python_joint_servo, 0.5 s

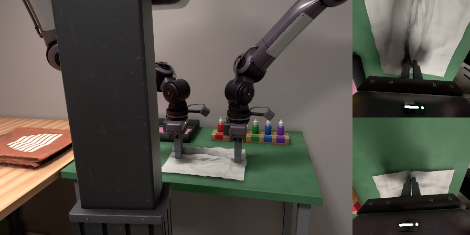R joints 51 52 -113 98 -36 -29 43, 286 -245 18, 0 1 -100, -99 12 0, 3. L joints 27 4 -72 66 -57 -58 25, 316 -60 19, 0 0 -100, -99 13 0, 8. Torso joints 933. Base. Camera -594 -161 416, 95 11 -29, 10 -99 -4
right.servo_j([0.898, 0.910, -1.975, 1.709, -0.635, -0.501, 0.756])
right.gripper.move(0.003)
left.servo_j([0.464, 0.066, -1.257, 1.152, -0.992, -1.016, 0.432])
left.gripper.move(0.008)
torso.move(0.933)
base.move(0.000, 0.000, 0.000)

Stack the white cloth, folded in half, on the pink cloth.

right.servo_j([0.907, 0.922, -1.971, 1.730, -0.650, -0.507, 0.762])
right.gripper.move(0.005)
left.servo_j([0.460, 0.068, -1.240, 1.172, -1.023, -1.034, 0.452])
left.gripper.move(0.004)
